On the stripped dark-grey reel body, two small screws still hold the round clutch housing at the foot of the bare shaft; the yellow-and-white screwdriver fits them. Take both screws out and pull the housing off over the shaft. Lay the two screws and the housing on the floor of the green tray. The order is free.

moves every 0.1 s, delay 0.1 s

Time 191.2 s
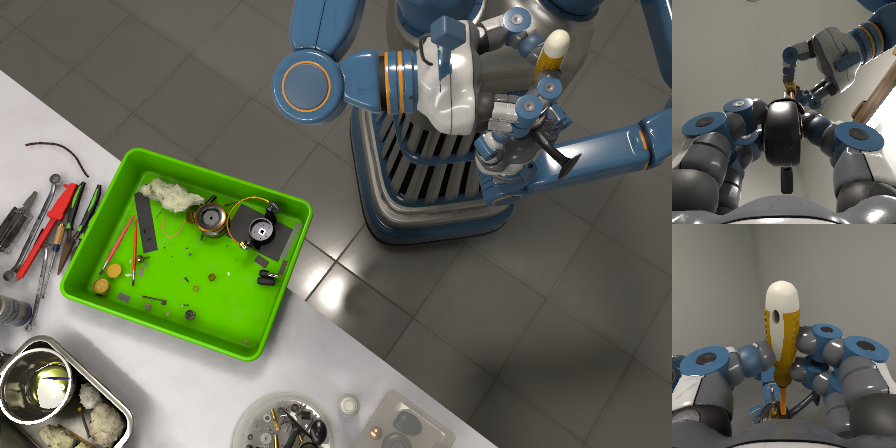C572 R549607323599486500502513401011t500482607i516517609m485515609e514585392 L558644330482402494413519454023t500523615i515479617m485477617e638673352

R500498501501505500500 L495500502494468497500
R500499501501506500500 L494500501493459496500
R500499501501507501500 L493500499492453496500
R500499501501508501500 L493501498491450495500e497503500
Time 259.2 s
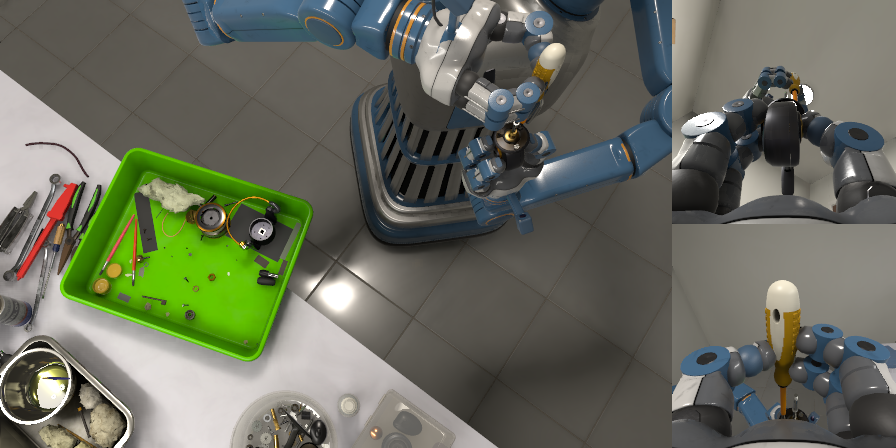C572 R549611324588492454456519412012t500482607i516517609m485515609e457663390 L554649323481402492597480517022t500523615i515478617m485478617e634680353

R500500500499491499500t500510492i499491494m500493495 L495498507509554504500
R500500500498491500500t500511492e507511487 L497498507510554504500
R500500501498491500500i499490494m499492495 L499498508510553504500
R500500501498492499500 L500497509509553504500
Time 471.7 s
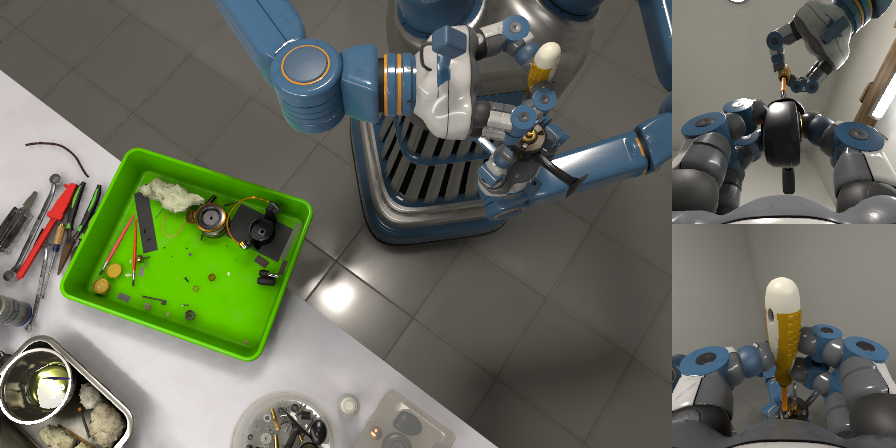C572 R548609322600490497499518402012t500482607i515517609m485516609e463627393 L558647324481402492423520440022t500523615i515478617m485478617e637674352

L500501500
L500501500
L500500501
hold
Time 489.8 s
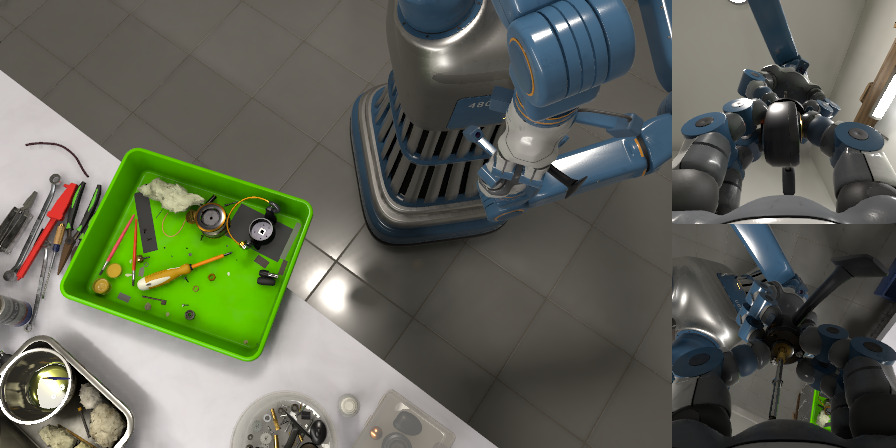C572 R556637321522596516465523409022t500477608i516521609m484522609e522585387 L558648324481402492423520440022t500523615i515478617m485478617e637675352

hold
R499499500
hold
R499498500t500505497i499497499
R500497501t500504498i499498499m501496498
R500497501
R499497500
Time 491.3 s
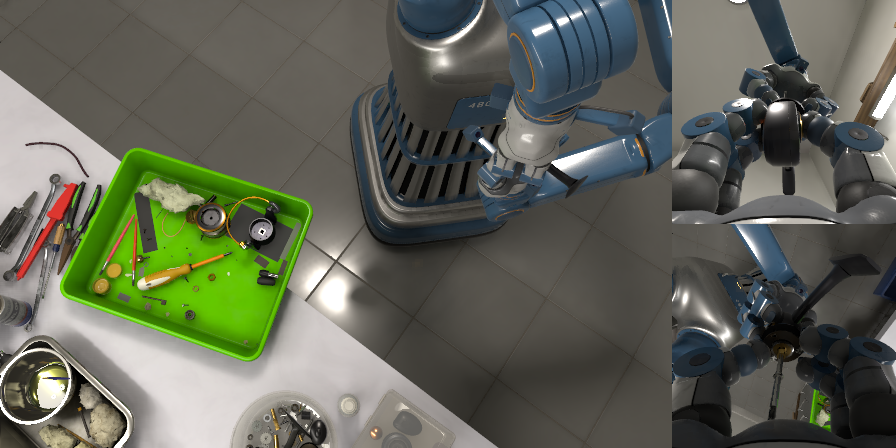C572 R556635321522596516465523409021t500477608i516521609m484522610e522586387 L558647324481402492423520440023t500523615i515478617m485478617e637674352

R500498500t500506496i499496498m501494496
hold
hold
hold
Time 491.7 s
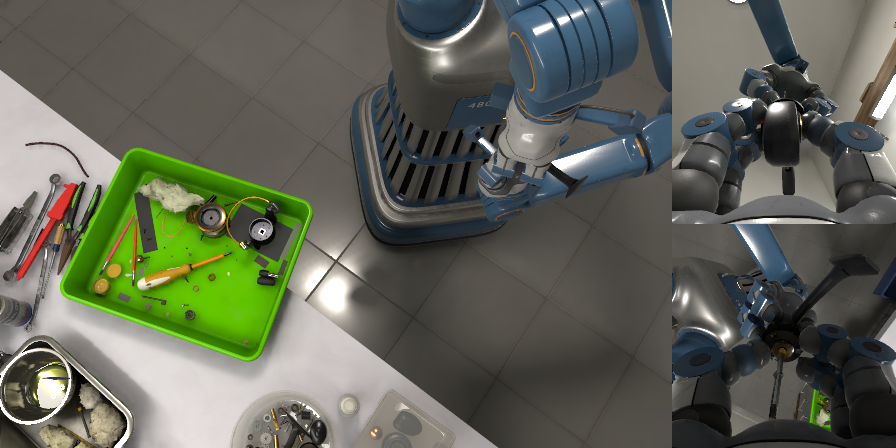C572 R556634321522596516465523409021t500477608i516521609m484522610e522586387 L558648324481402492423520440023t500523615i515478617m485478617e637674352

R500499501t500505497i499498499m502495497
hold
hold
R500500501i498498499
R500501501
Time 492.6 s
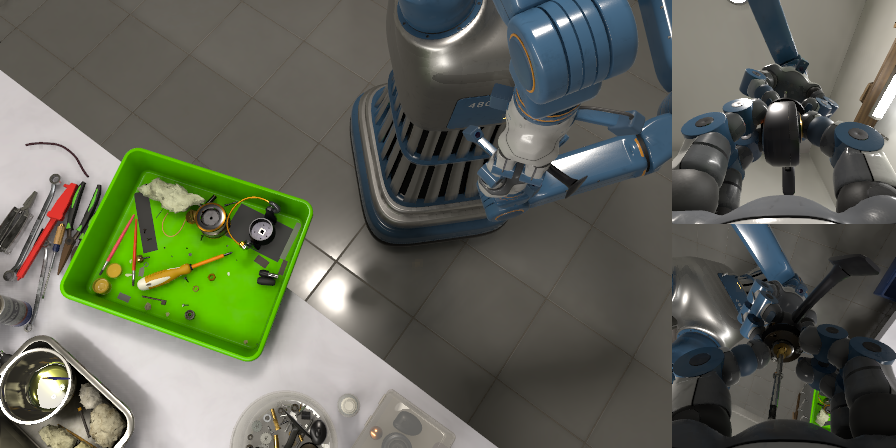C572 R556635321522596516465523409021t500477608i516521609m484522610e522586387 L558648324481402492423520440023t500523615i515478617m485478617e637674352

Rt500501499i500499500m500499499
Rt500499500i500501500m500501500
Rt500498500i500502500m500502500
Rt500498500i500503500
Rt500498500i500502500
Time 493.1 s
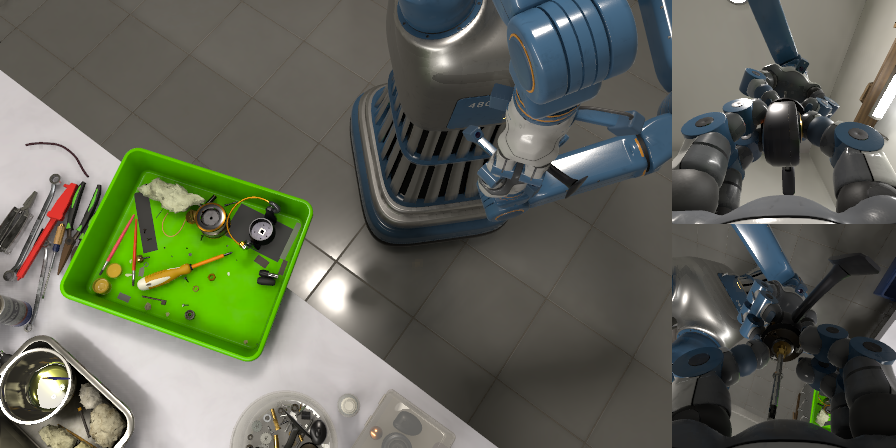C572 R556635321522596516465523409023t500477608i516521609m484522610e522586387 L558648324481402492423520440023t500523615i515478617m485478617e637674352

hold
Rm501500500
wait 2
R500501501
R501502501
hold
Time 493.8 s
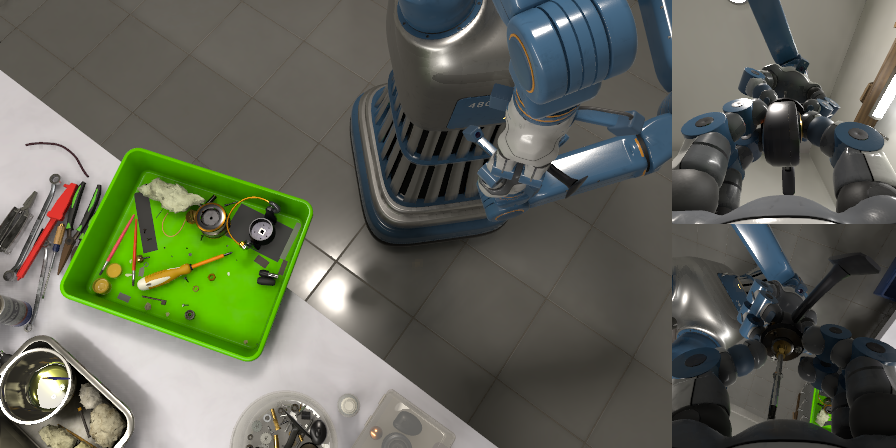C572 R556635321522596516465523409026t500475608i516523609m485523610e522586387 L558648324481402492423520440023t500523615i515478617m485478617e637674352

R501501501
hold
R500501501
hold
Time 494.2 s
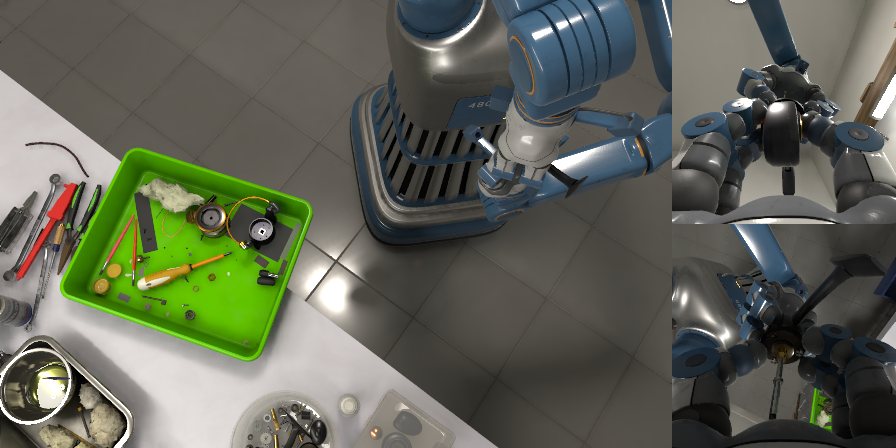C572 R556636321522596516465523409026t500475608i516523609m485523610e522585387 L558648324481402492423520440023t500523615i515478617m485478617e637674352

hold
Rt500503500i499497500m500497500
Rt500506500i499495500m500495500
Rm500495500 Li493513493
Rt500501498i500500499m500500499
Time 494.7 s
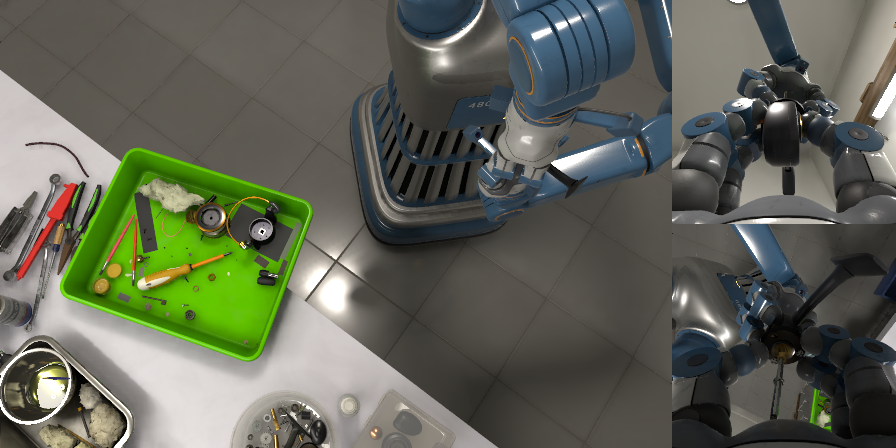C572 R556636321522596516465523409022t500476609i515521610m485521610e522585387 L558648324481402492423520440023t500523615i515478617m485478617e637675352

Rt500502497i500500498m500500498
Rt500503497i500498498m500498498
Rt500504498i500497499m500497499
R500499500t500504499i500497500
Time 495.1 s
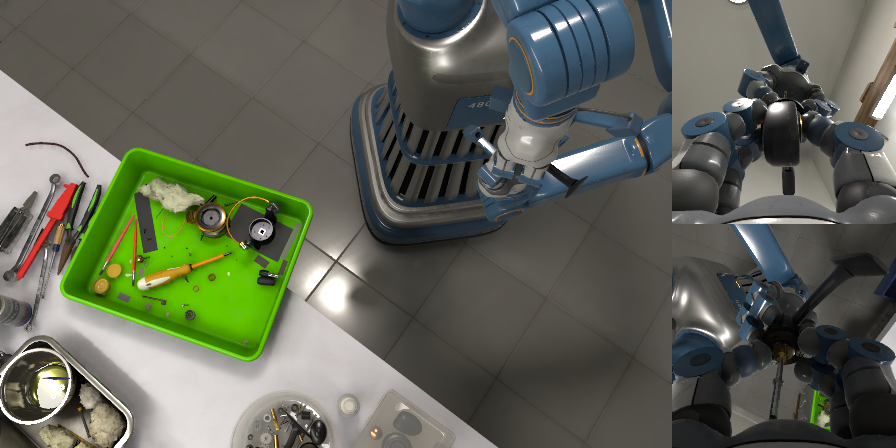C572 R556636321522596516465523409019t500478607i515520608m485520608e522585387 L558648324481402492423520440023t500523615i515478617m485478617e637674352

Rt500503499i500498500
hold
Rt500504498i500498499m500497499
Ri500497499
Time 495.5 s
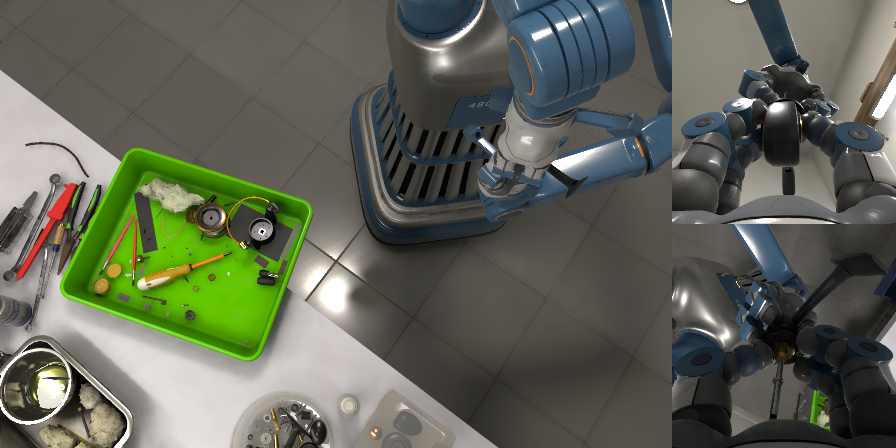C572 R556636321522596516465523409018t500479608i515519609m485519609e522586387 L558648324481402492423520440023t500523615i515478617m485478617e637674352

R500499501
R500498501
R500497501
R499497500
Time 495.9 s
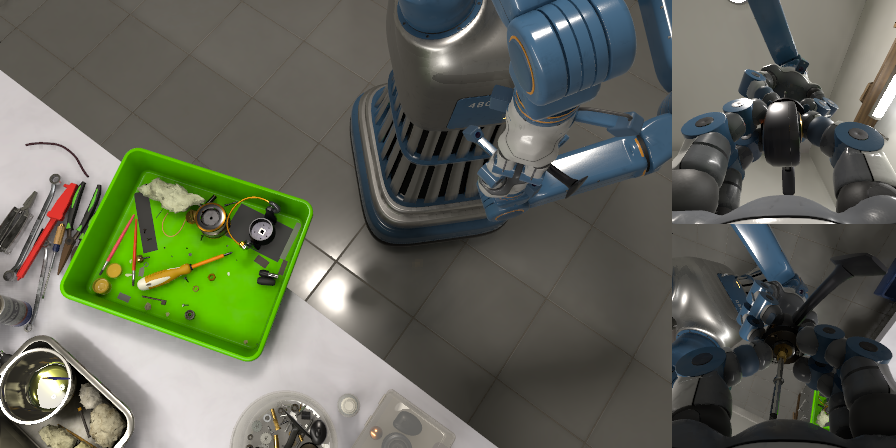C572 R556636321522596516465523409017t500479608i515519609m485519609e522585387 L558648324481402492423520440023t500523615i515478617m485478617e637674352

R499496500
R499495500
R499494500
R499494500
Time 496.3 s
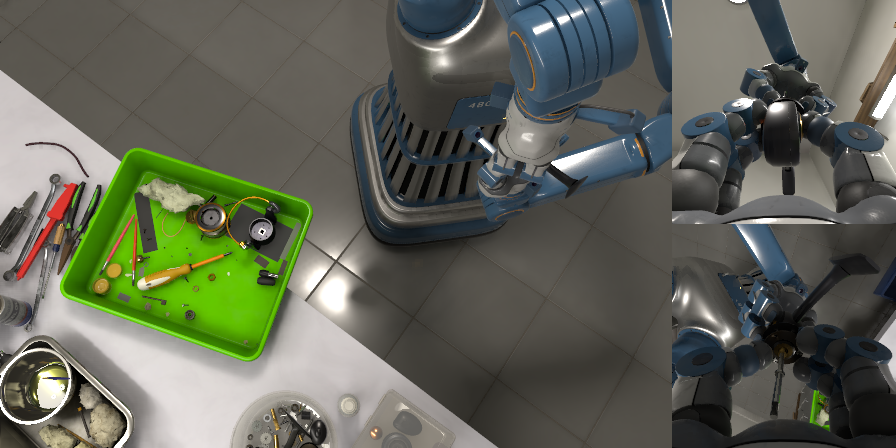C572 R556634321522596516465523409017t500479608i515519609m485519609e522585387 L558648324481402492423520440023t500523615i515478617m485478617e637674352

R499494500
R499493500
R499494500
R499495500
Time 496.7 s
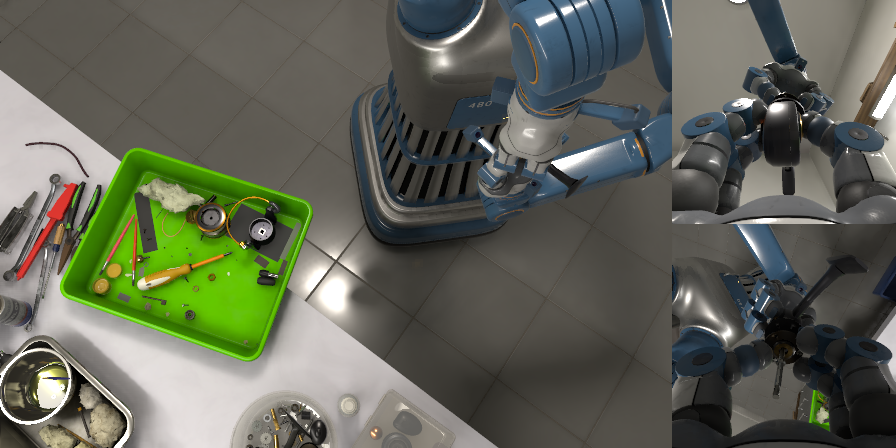C572 R555632321522596516465523409017t500479608i515519609m485519609e523586387 L558648324481402492423520440023t500523615i515478617m485478617e637674352

R499497500
R499498501
hold
hold
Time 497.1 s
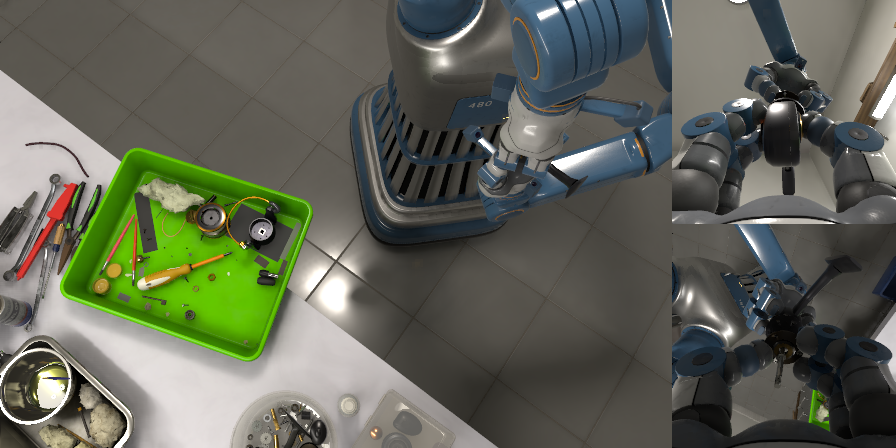C572 R555630321522596516465523409017t500479608i515519609m485519609e523586387 L558648324481402492423520440023t500523615i515478617m485478617e637674352

hold
R500498500
R500497501
R500496501
R499496501
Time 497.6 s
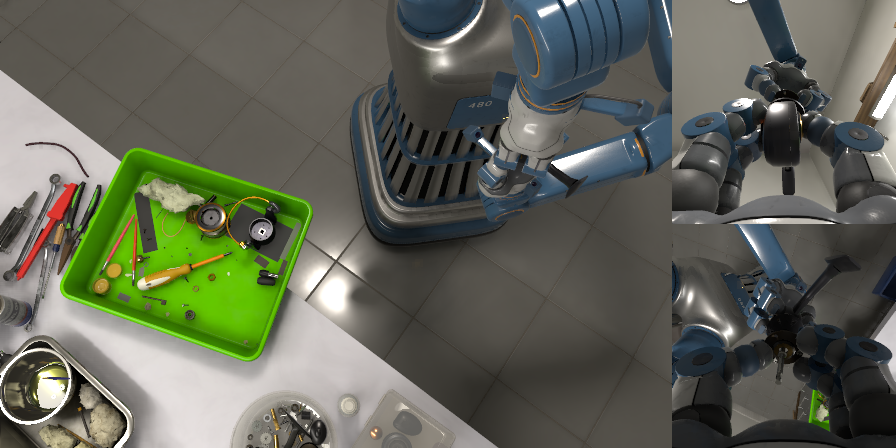C572 R555630321522596516465523409017t500479608i515519609m485519609e523586387 L558648324481402492423520440023t500523615i515478617m485478617e637674352

R499497500
R499497500
R500497500
hold
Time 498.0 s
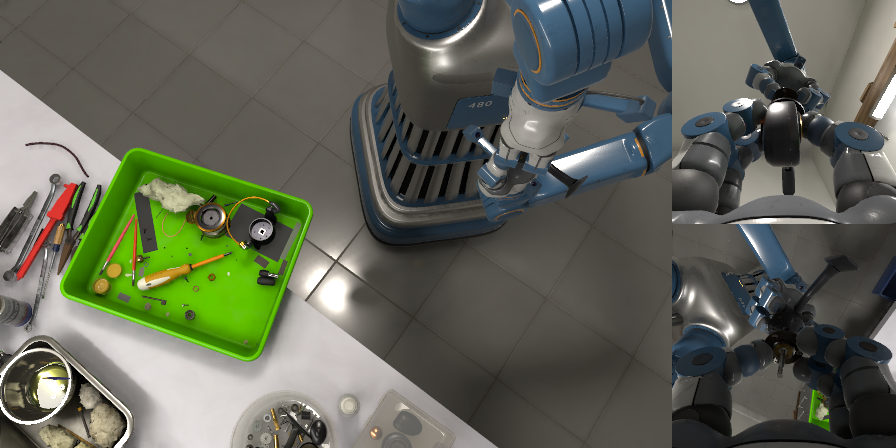C572 R555628321522596516465523409017t500479608i515519609m485519609e523586386 L558648324481402492423520440023t500523615i515478617m485478617e637674352

hold
hold
R499498501
R499496500
R499494500
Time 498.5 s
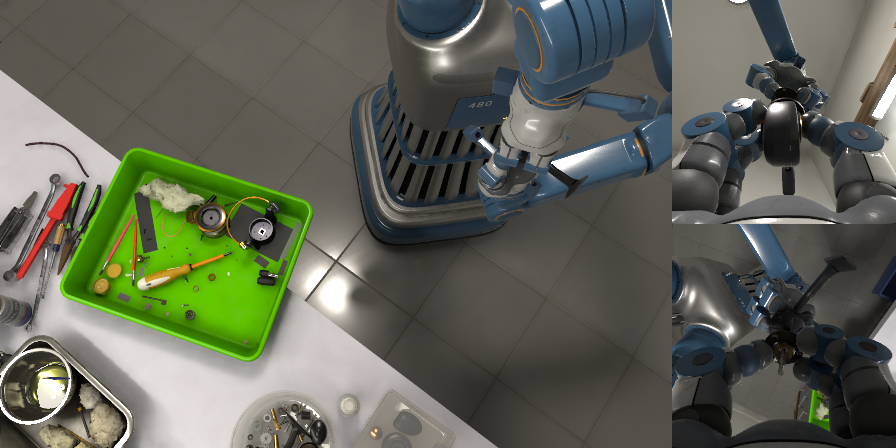C572 R555628321522596516465523409017t500479608i515519609m485519609e523586386 L558648324481402492423520440023t500523615i515478617m485478617e637674352

R499493500
R498491500
R498490500
R498489500
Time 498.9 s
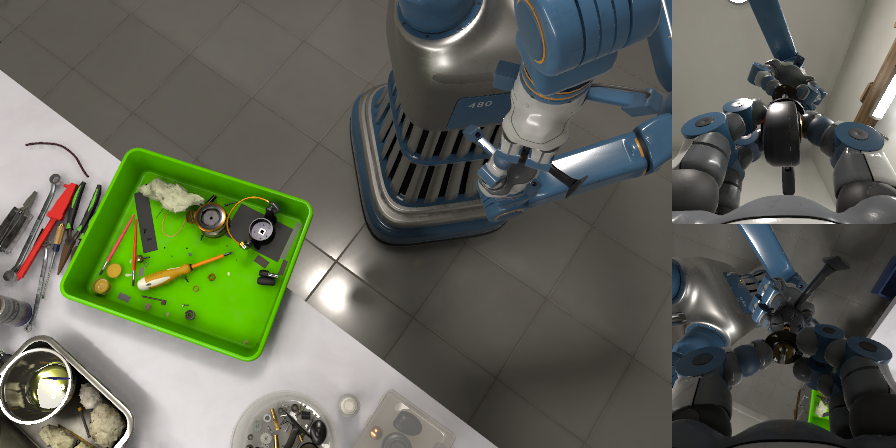C572 R554625321522596516465523409017t500479608i515519609m485519609e523586386 L558648324481402492423520440023t500523615i515478617m485478617e637674352

R498488500
R497488500
R497488499
R496488499
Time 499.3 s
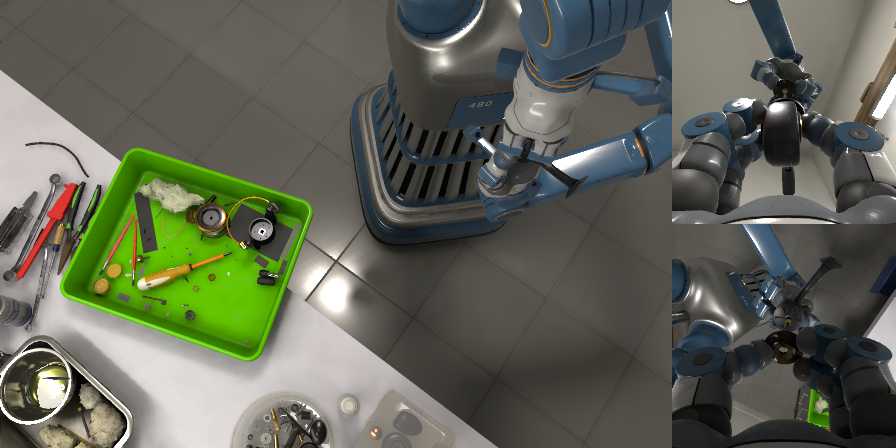C572 R553620320522596516465523409017t500479608i515519609m485519609e524586385 L558648324481402492423520440023t500523615i515478617m485478617e637674352

R492489499500499500500
R483493498500497501500
R474497497499495502500
R466499496498493502500
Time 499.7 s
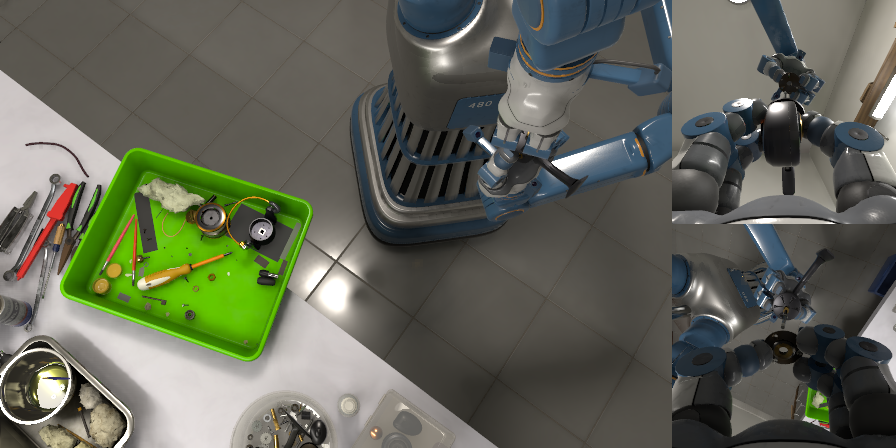C572 R549615319522596516467523408017t500479608i515519609m485519609e524587383 L558648324481402492423520440023t500523615i515478617m485478617e637674352

R459501495498491502500
R458509493498490502500
R460519492498491502500
R463527492498491503500
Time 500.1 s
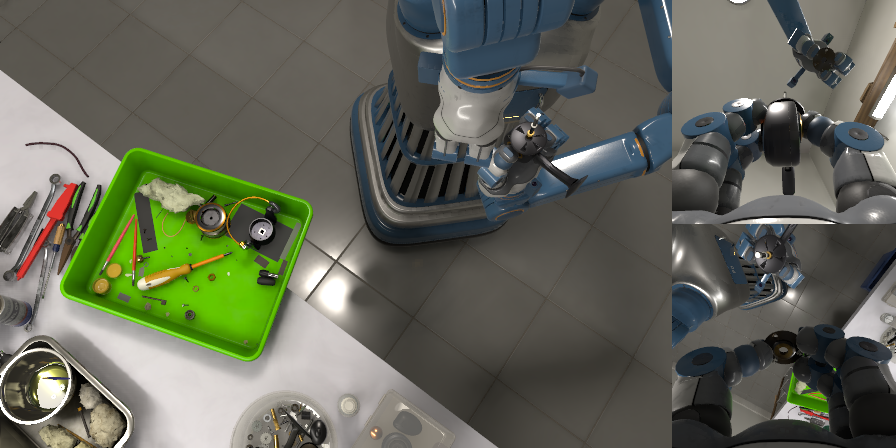C572 R532617317517597516479519404017t500479608i515519609m485519609e520589381 L558648324481402492423520440023t500523615i515478617m485478617e637674352

R465531492497491503500
R466533491497491502500
R467533491498491502500
R467533492498491503500
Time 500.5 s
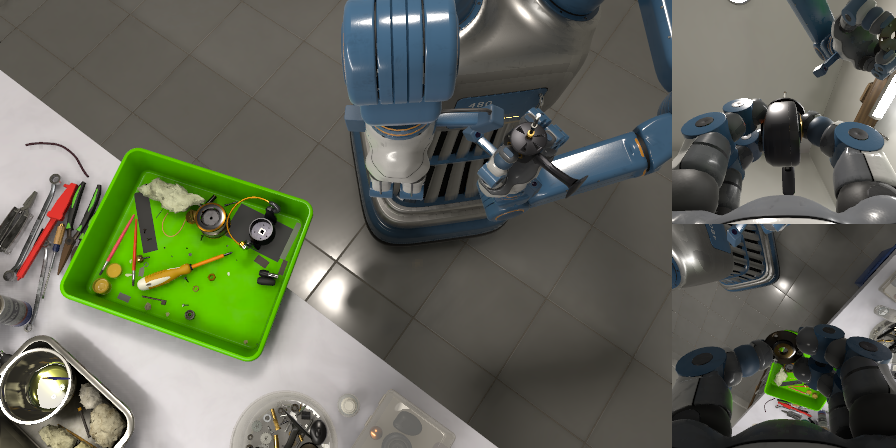C572 R516630313512598514492515402017t500479608i515519609m485519609e515590381 L558648324481402492423520440023t500523615i515478617m485478617e637674352

R467533492497491503500
R467533492497491502500
R466533491498491502500
R466533491498491502500
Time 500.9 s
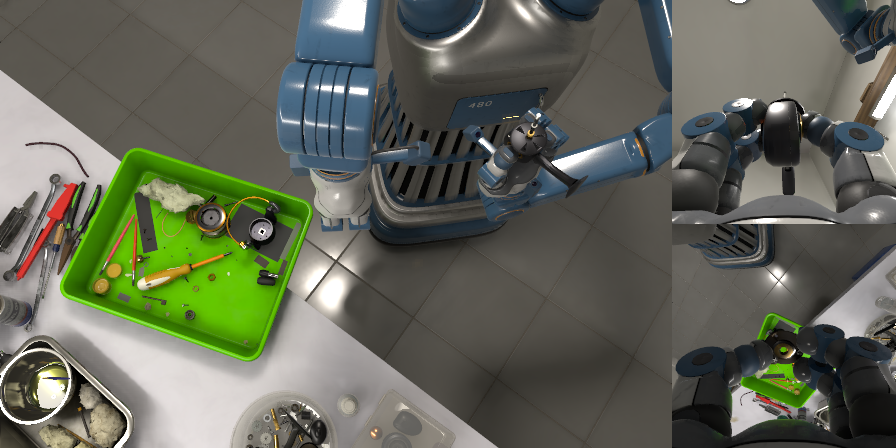C572 R501645309506599513505512401017t500479608i515519609m485519609e511593378 L558648324481402492423520440023t500523615i515478617m485478617e637674352

R467533491497491502500
R467533492497491503500
R466533492498491503500
R467533491498491502500
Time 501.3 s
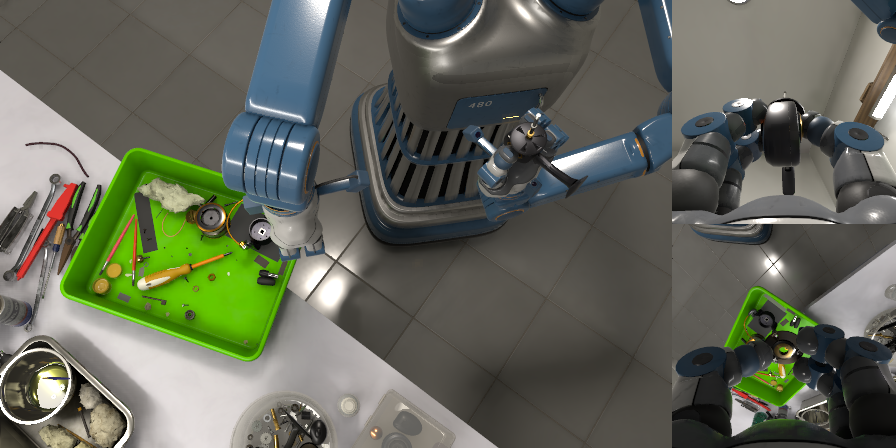C572 R486660305502599510519509402017t500480608i515519609m485519609e507598373 L558648324481402492423520440023t500523615i515478617m485478617e637674352

R467533491497491502500
R467533492497492503500
R468534492497492503500
R473538491
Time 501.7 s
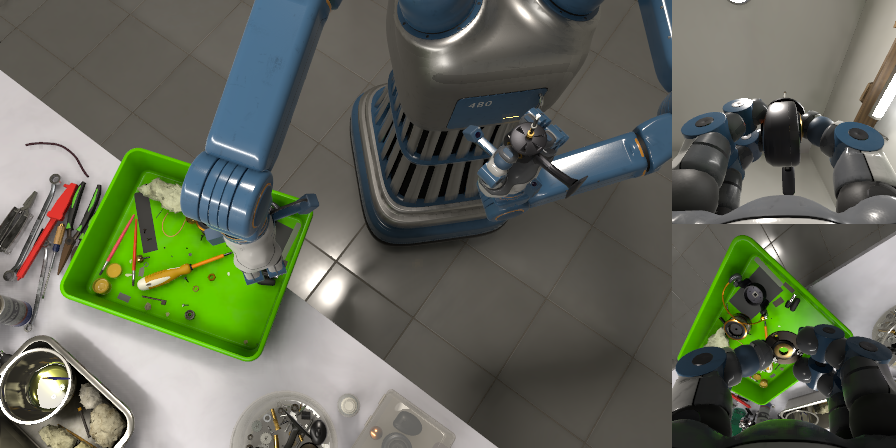C572 R472675301497600507531507405017t500480608i515519609m485519609e502606367 L558648324481402492423520440023t500523615i515478617m485478617e637674352

R479541492499498500500
R484539493
R487536494
R492533496500500501500
